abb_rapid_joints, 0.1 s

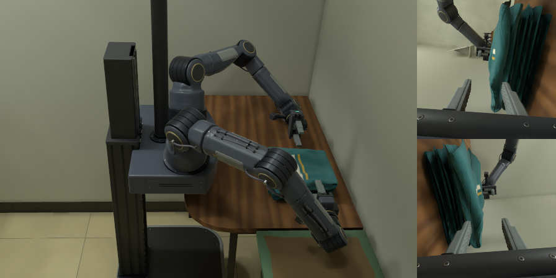R joints 40 72 8 63 44 96 -52, 504 -242 107, 1 100 0, -1 0 100, 50. L joints 44 81 39 79 24 63 -42, 505 71 106, -1 -100 0, 0 0 -100, 50. Torso joints 553. Base. Camera 59 -1469 1163, 5 82 -57, 100 -4 3
T_ROB_R: MoveAbsJ [40.3,72.1,8.1,62.6,44.4,95.6,-51.7], vmax, fine, tool0;
T_ROB_R: g_MoveTo 49.9;
T_ROB_L: MoveAbsJ [44.2,81.1,39.4,78.6,24.2,63.1,-42.1], vmax, fine, tool0;
T_ROB_L: g_MoveTo 50.0;
Set_torso [552.9];
Set_base [0.0,0.0,0.0];

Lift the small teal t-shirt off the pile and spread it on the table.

T_ROB_R: MoveAbsJ [41.0,71.4,7.9,63.7,43.9,95.9,-52.5], vmax, fine, tool0;
T_ROB_L: MoveAbsJ [45.3,80.5,39.3,80.2,24.0,62.9,-42.6], vmax, fine, tool0;
Set_base [-0.1,0.0,0.0];
